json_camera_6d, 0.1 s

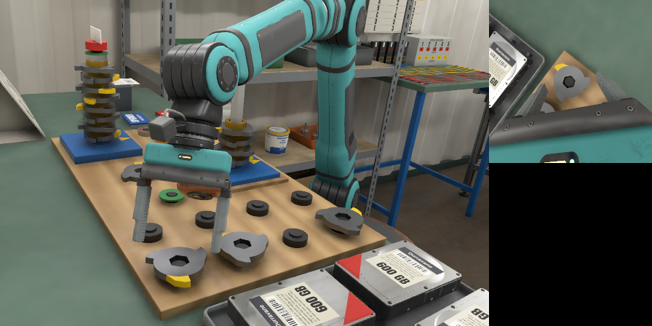R -89 100 605, -13 99 -8, -99 -13 9, 94. Camera 1255, 8 -92 -38
{"arm": {"position": [-0.089, 0.100, 0.605], "rotation": [-0.083, -0.091, -0.992, -0.988, -0.126, 0.094], "gripper": 0.094}}

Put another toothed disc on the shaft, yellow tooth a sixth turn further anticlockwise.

{"arm": {"position": [-0.092, 0.117, 0.611], "rotation": [-0.083, -0.090, -0.992, -0.988, -0.125, 0.094], "gripper": 0.094}}
